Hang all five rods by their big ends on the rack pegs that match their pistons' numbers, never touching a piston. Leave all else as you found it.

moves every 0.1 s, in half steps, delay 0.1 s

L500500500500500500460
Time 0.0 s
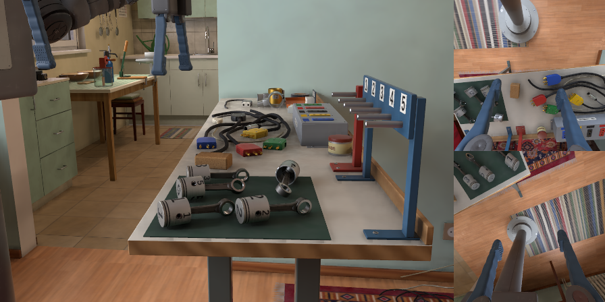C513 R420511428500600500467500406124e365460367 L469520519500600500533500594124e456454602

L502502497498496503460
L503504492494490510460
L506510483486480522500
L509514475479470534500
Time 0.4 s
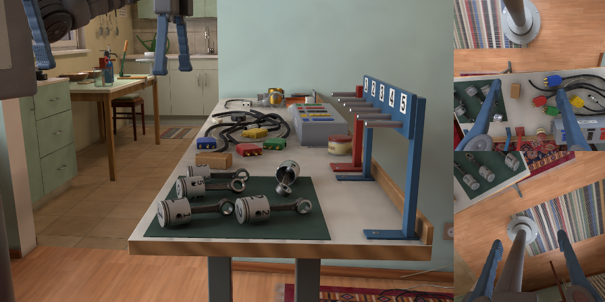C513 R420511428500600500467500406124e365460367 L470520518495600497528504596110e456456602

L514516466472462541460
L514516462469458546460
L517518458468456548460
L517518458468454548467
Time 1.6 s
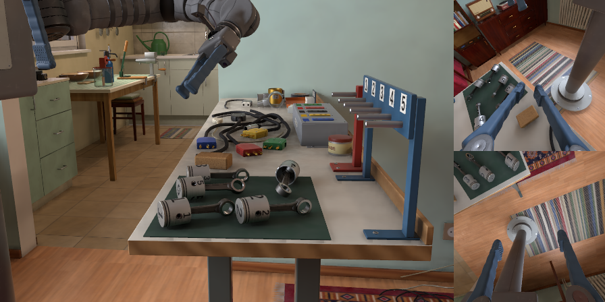C513 R420511428500600500467500406124e365460367 L479528496454555430436534569021e459478606

L535516444476448553500
L536516442476448553500
L538516439479448553500
L539516437481446554500
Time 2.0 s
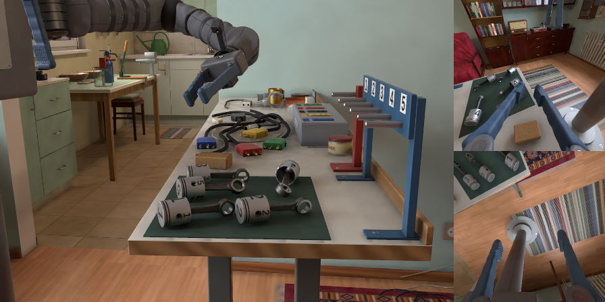C513 R420511428500600500467500406124e365460367 L485531486464531412411517543021e460485606

L541518434484446556500
L545518432486444557500e508532486
L546518430490444557500
L548518426495444558500
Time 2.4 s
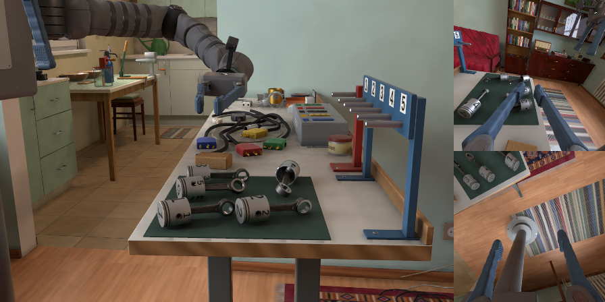C513 R420511428500600500467500406124e365460367 L493534475485515402402488513021e461491603

L548520426500444561500
L551518426506446563500
L549518425511448561500
L548516424517450560500
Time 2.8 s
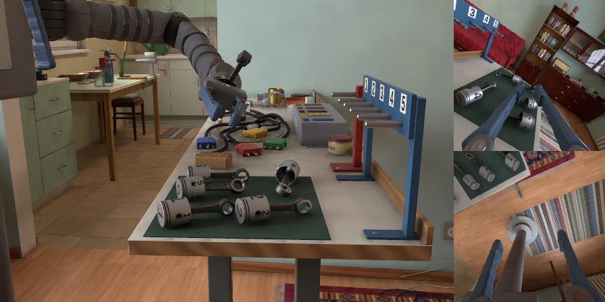C513 R420511428500600500467500406124e365460367 L502537462510517402413454483021e464496598

L544516426523452561500
L542514429526454561500
L541512431528456560500e542476413
L540512433530458561500e544460400
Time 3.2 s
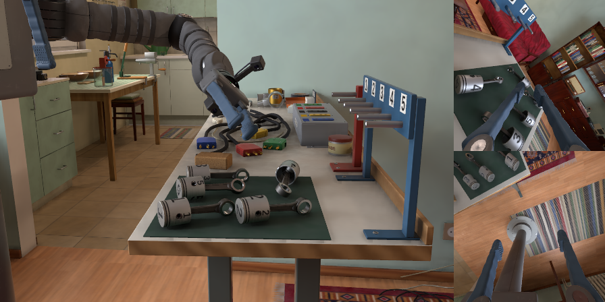C513 R420511428500600500467500406124e365460367 L510540450526536411442432455021e470496587

L538514436533460561500
L535516440534462559500
L532518442534462559500
L529522445534462559500
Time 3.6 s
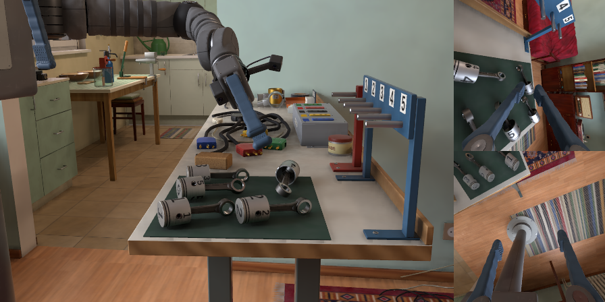C513 R420511428500600500467500406124e365460367 L516543440527561426479429433021e477487567

L525526449536462560500
L521530452536464560500
L514534455533468553500
L509538459526472545500
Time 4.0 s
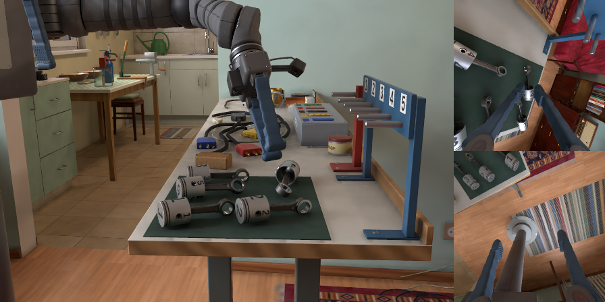C513 R420511428500600500467500406124e365460367 L520548432516582445517443420021e478482544

L504536467518480532500
L502530478
L501520487
L501510494502498501500
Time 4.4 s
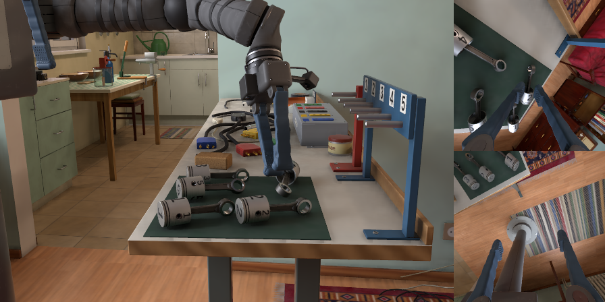C513 R420511428500600500467500406124e365460367 L521553427508588453531453418021e476484531

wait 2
L500500500
hold
L499502497
L500512493
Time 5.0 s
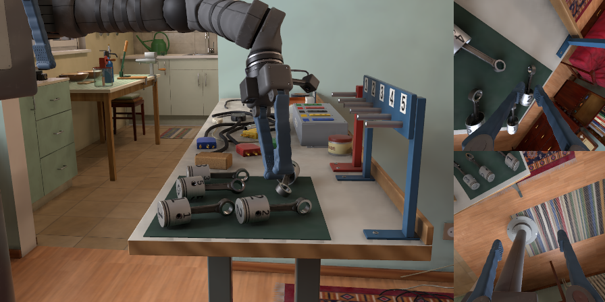C513 R420511428500600500467500406124e365460367 L521554427509588453532453418021e476485530

L502526485
L503544476e492524464
L506554468e486530454
L507556467
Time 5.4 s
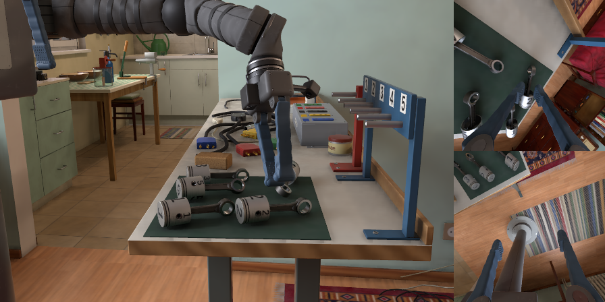C513 R420511428500600500467500406124e365460367 L521558424508588453532453417021e475488525

L507544467
L510528466
L511514464
L510506469
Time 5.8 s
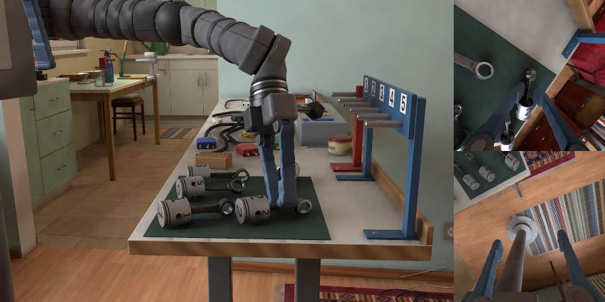C513 R420511428500600500467500406124e365460367 L523565419508588453532453417022e471493517

L506506475
L504500486
L503498492
hold
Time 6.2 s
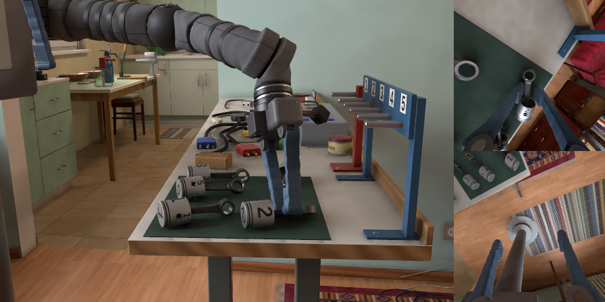C513 R420511428500600500467500406124e365460367 L523566415508588453532453417022e469494511

hold
L500500500
L500500500500502500478
hold
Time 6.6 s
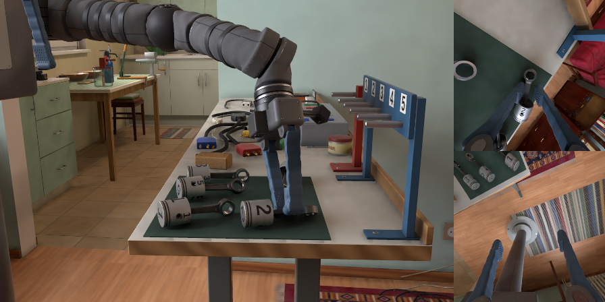C513 R420511428500600500467500406124e365460367 L524566414509588453532453418021e469495511

hold
hold
hold
hold
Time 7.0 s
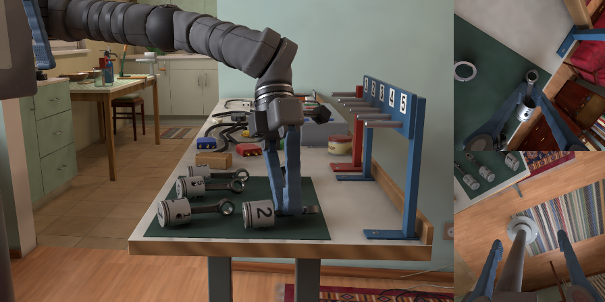C513 R420511428500600500467500406124e365460367 L524566414508588453531453417010e469495511

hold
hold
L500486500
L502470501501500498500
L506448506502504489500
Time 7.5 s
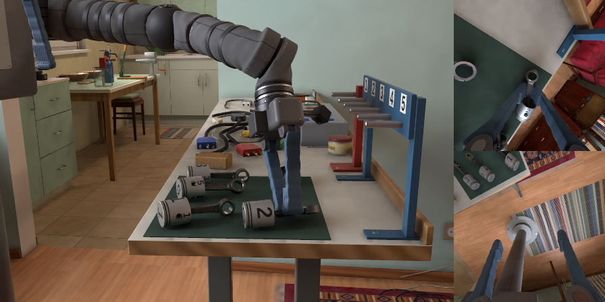C513 R420511428500600500467500406124e365460367 L524565414508588453531453417010e469494511

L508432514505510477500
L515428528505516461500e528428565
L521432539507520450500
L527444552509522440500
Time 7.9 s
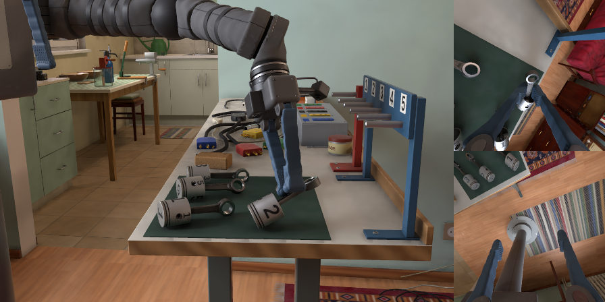C513 R420511428500600500467500406124e365460367 L526554417519587455519451415009e473483521

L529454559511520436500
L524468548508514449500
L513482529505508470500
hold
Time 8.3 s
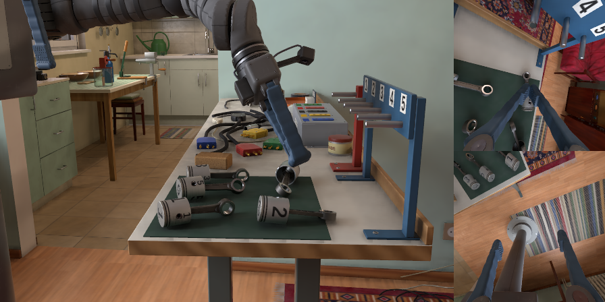C513 R420511428500600500467500406124e365460367 L530547426542579456494454411000e475474531

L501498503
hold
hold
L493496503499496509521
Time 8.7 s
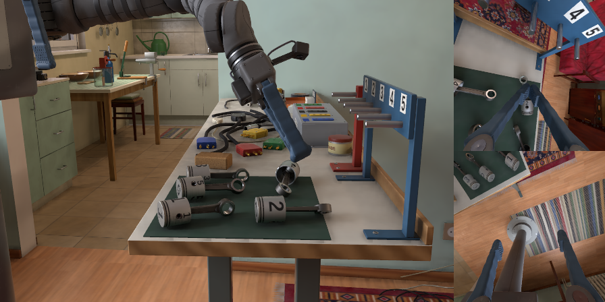C513 R420511428500600500467500406124e365460367 L530546426544578456492454411000e476474532

L485494505498490518500
L478500505496484533500
L475512503495478546500
L478532493494478548500
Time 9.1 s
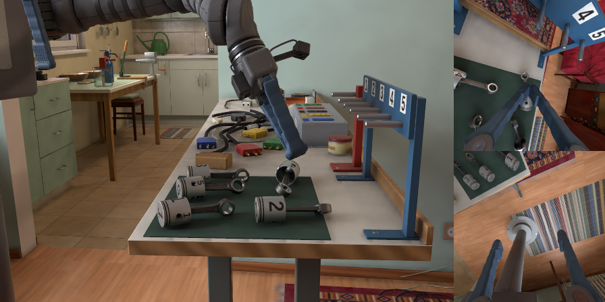C513 R420511428500600500467500406124e365460367 L527546427535583458506453412017e476474531

L485544486493482541500
L493542484496490526500
L501532487
L503518492500498504500
